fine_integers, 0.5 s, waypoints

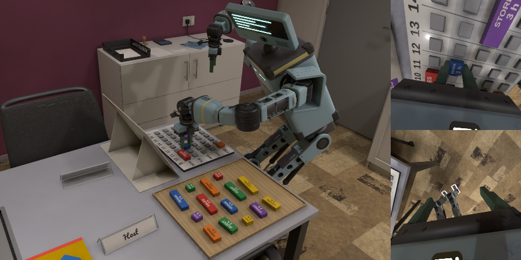R 334 -332 229, 0 1 -100, -35 -94 -1, 110. L 575 184 31, 0 0 -100, -91 -41 0, 30. Base. Camera 839 1611 945, -18 -85 -50, -98 19 4
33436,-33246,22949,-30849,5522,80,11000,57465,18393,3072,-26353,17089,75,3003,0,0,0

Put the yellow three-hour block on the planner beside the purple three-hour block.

33447,-33260,22943,-30851,5523,86,11000,57469,18400,3260,-26362,17063,80,4503,-2,21,1
